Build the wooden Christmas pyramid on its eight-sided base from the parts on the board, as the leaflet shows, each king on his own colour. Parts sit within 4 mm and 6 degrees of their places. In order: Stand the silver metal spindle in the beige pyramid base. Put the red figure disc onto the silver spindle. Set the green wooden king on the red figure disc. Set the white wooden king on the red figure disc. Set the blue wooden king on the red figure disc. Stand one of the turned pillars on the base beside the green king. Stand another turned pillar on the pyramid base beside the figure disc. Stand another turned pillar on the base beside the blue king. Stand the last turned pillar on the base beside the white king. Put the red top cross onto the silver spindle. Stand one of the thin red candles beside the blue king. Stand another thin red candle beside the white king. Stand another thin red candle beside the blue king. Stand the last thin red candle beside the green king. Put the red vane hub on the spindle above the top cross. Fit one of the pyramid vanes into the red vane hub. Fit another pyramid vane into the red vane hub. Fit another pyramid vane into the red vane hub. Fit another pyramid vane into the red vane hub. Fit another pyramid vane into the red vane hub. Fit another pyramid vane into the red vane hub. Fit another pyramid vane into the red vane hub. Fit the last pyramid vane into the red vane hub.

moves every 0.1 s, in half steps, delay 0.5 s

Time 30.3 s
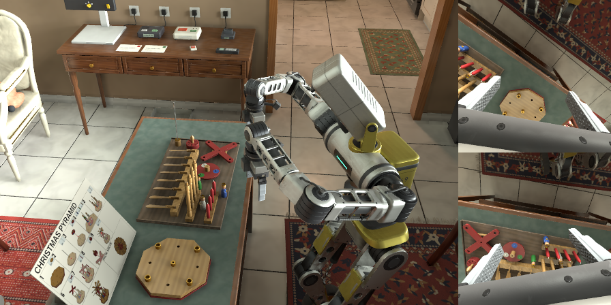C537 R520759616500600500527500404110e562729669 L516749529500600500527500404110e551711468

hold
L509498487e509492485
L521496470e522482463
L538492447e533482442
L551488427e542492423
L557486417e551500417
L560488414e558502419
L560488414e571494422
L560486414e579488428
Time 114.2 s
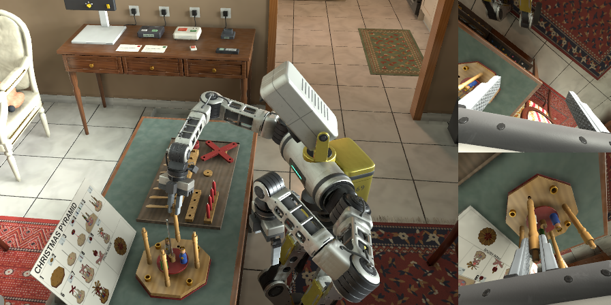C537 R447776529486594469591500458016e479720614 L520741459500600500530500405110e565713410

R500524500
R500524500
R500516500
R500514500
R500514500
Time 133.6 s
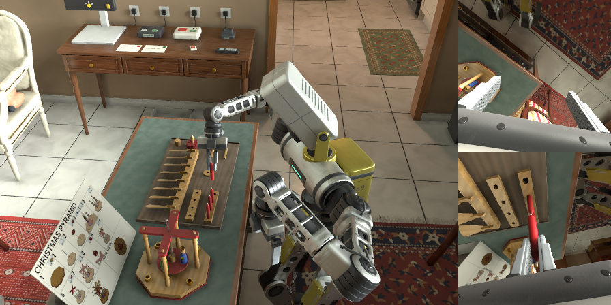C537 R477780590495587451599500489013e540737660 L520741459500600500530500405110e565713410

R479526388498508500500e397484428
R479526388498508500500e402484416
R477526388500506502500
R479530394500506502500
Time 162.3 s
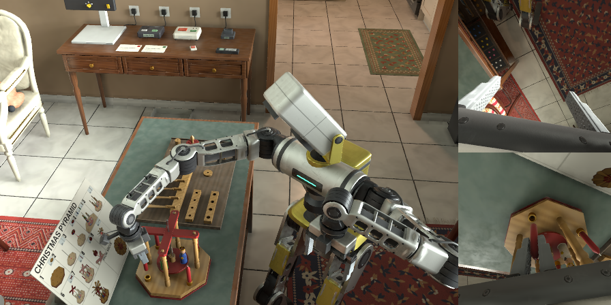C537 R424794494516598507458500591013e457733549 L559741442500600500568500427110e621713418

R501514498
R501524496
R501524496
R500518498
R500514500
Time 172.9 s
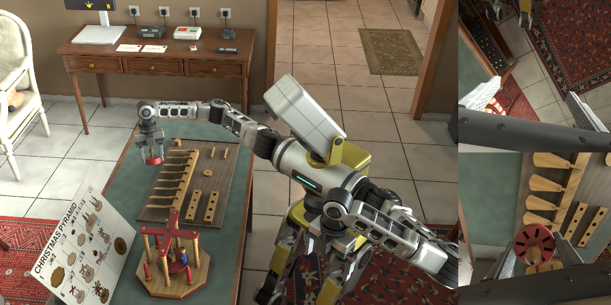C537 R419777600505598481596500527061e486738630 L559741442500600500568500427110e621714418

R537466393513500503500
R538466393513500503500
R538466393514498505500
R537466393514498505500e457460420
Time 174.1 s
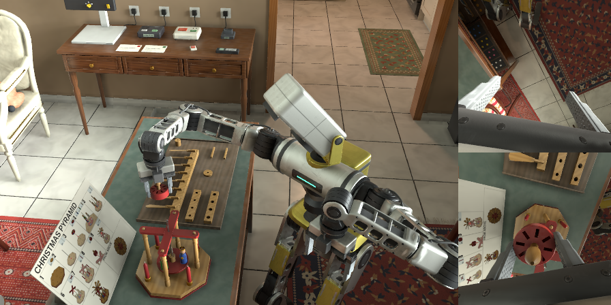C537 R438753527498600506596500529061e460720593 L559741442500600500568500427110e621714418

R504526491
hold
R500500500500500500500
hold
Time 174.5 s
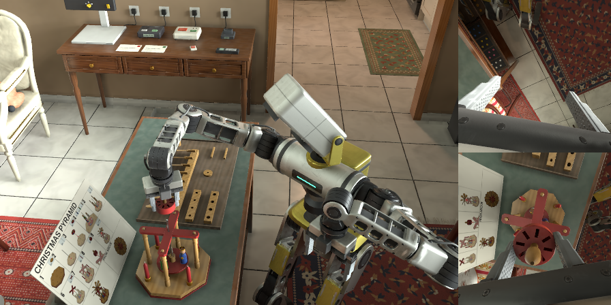C537 R445748505495599516596500529061e460706569 L559741442500600500568500427110e621714418

hold
R495516514
R492530525
R489538530
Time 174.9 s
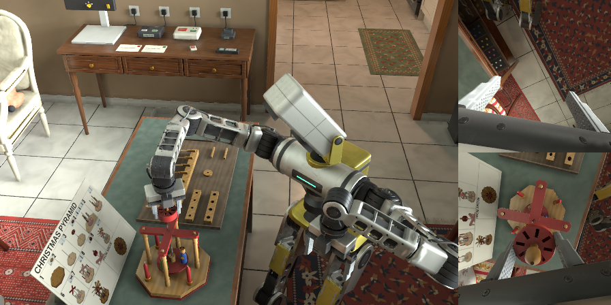C537 R446752503495599516596500529061e460706565 L559741442500600500568500427110e621714418

R492538525
R496532516
R497522505
R500516500500502500500
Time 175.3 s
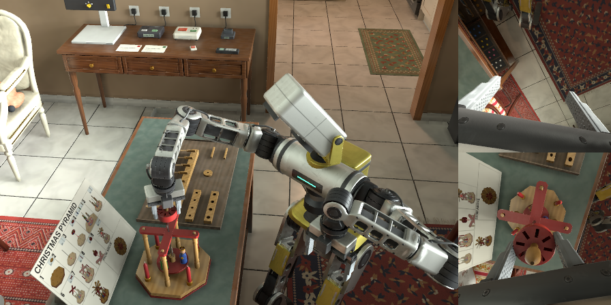C537 R446753504495598516596500529061e460706566 L559741442500600500568500427110e621714418

R500512500
R500508500
hold
hold
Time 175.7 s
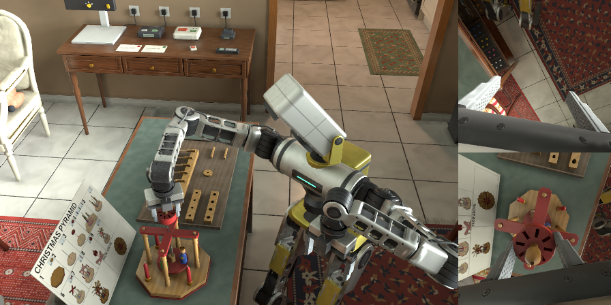C537 R444761509495599516596500529061e458710571 L559741442500600500568500427110e621714418

hold
R500506500
R502514501
R502518501
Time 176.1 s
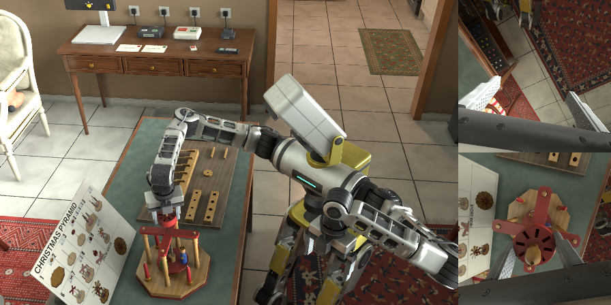C537 R444764509495599517596500528061e458712571 L559741442500600500568500427110e621714418

R500516500
R500510500
hold
hold
R500502500500500500514
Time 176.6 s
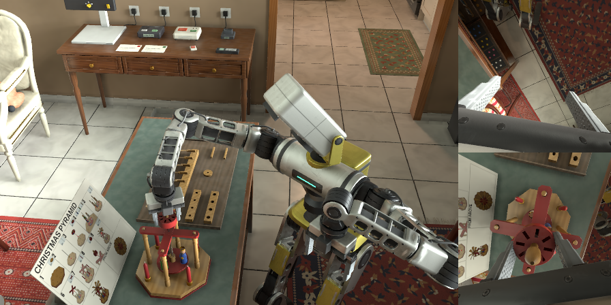C537 R444765509495598517596500528061e458712572 L559741442500600500568500427110e621714418

hold
hold
hold
hold
hold
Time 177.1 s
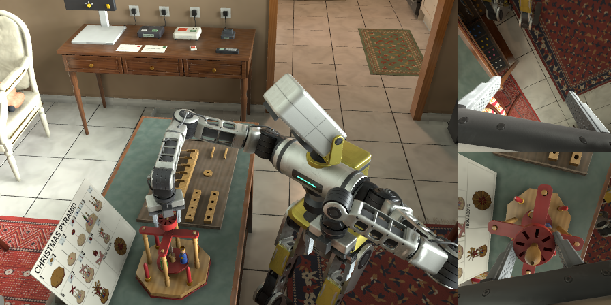C537 R444768509495599516596500528061e457713572 L559741442500600500568500427110e621714418

R501476496e505484495
R503454497500500500494
R505450519496510499500
R504462548489522497491
R503492584485532498500
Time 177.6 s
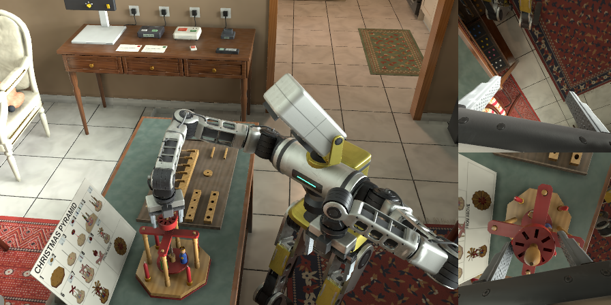C537 R444768509495599516596500528075e457713572 L559741442500600500568500427110e621714418

R505520606481538499491
R503532615479542499500
R503532617479544499491
R501532617482542501500
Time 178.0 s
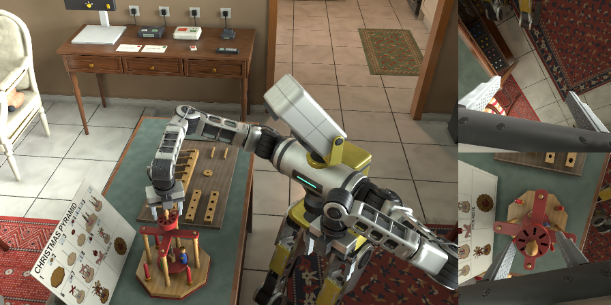C537 R445760510496599515597500525069e458710573 L559741442500600500568500427110e621714418

R501530615482542503491
R499530616481542505500
R497532618481542507493e603596579
R500534620487544505500e607588561
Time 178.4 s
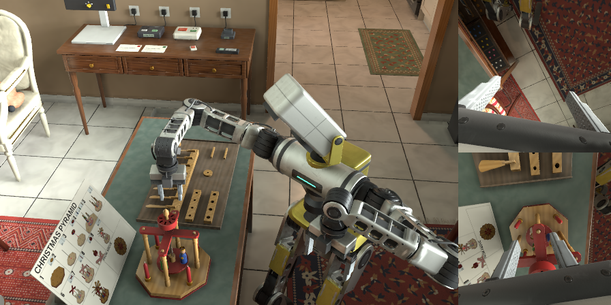C537 R446762532499600502600501498051e463719600 L559741442500600500568500427110e621714418

R500534620491542504495e608558549
R498532622495542503500e609524544
R499530624499544502500e597518531
R501530626502544500500e584504522
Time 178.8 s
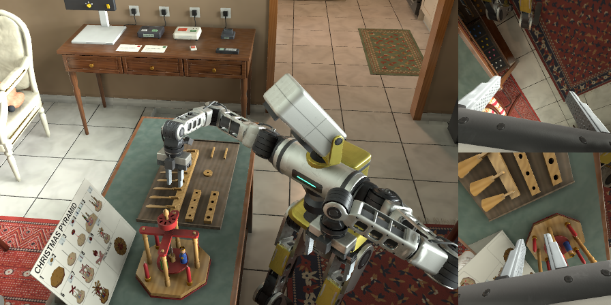C537 R446770561493599485592500462025e480737626 L559741442500600500568500427110e621714418

R501532626505542495500e570492517
R501532626506542492500
R503532625508542490497
R505534625509544485500
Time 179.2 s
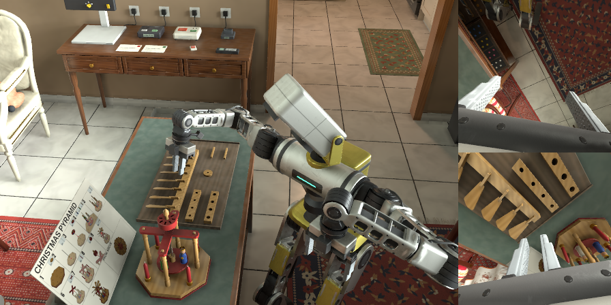C537 R446776584485597481578499437021e505751638 L559741442500600500568500427110e621714418

R505532623508544483500e507494502
R505532623506542484500e496494501
R505534623504542484500e486488502
R505534623504542484500e471490499
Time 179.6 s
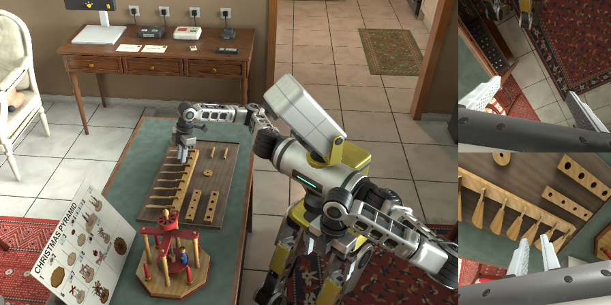C537 R447784615484598490550499413021e521751641 L559741442500600500568500427110e621714418

R504534619502542485500
R506548602500536485500
R506562579501528487500
R501562545502518493500
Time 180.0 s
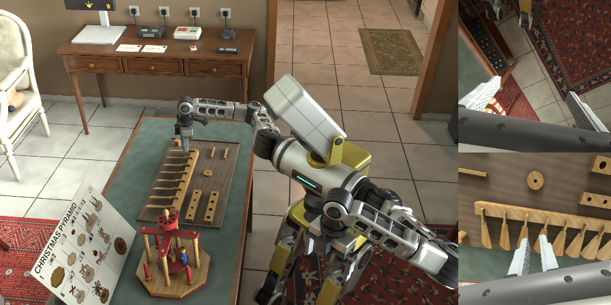C537 R448790639493600497523499403018e523749642 L559741442500600500568500427110e621714418

R500552516
R499530502
R498510499
hold
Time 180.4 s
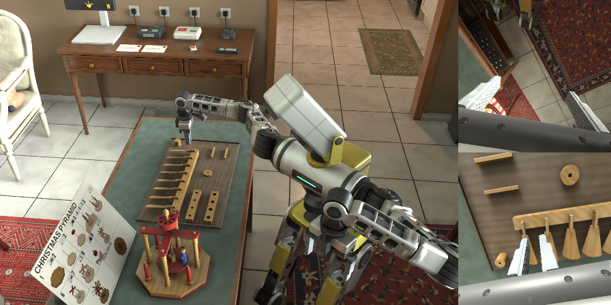C537 R450799665504600499492499400018e515747641 L559741442500600500568500427110e621714418

hold
R500514500
R500528500
R500530500
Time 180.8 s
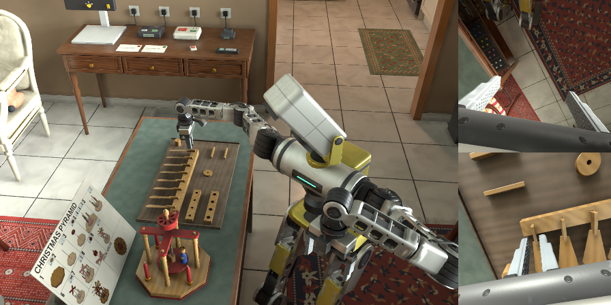C537 R450810671507600499484500401018e511749640 L559741442500600500568500427110e621714418

R500524500
R502514500
R500506500
hold
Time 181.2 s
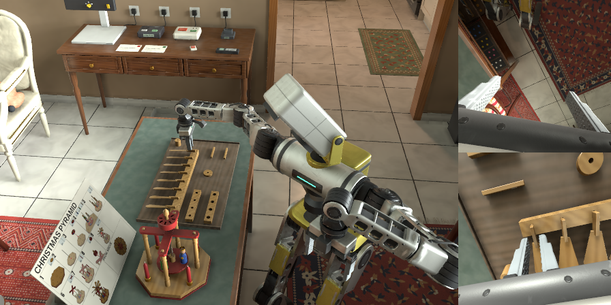C537 R450812671507600499484500401018e511749640 L559741442500600500568500427110e621714418

R500500500500500500483
hold
hold
hold
